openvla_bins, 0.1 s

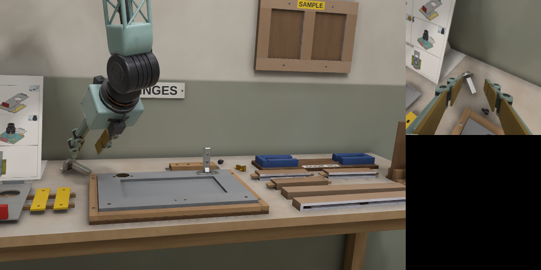R -312 33 1132, -48 50 72, 79 -9 60, 60. Camera 377, 5 -98 -21

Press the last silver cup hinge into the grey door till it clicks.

127 129 129 128 127 128 87
